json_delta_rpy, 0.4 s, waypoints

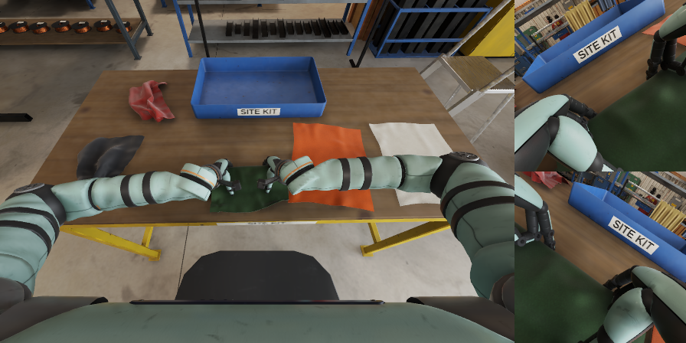R 409 -27 10, -2 28 -96, 100 8 0, 61, tips 13 -11 103, 13 89 104, 5 36 62. L 402 82 11, 3 -27 -96, -100 -8 -1, 61, tips 13 11 103, 12 -89 104, 5 -37 62. Base. Head 0 55. Camera 99 0 556, 52 0 -86, 0 -100 0

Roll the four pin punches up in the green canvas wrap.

{"right": {"position": {"x": 0.0, "y": 0.2, "z": -0.9}, "rotation": {"roll": 0.0, "pitch": -0.2, "yaw": -0.1}, "grip": 0.55, "thumb": {"thumb_x": -0.4, "thumb_y": 12.4, "thumb_z": -2.5}, "index": {"index_x": 0.0, "index_y": -11.4, "index_z": -2.9}, "middle": {"middle_x": 0.0, "middle_y": 0.2, "middle_z": 0.5}}, "left": {"position": {"x": 0.1, "y": 0.1, "z": -0.2}, "grip": 0.55, "thumb": {"thumb_x": -0.3, "thumb_y": -13.0, "thumb_z": -4.3}, "index": {"index_x": 0.0, "index_y": 10.8, "index_z": -2.9}, "middle": {"middle_x": 0.0, "middle_y": 0.0, "middle_z": 0.4}}, "base": {"forward": 0.0, "left": 0.2, "turn_left": 0.0}}
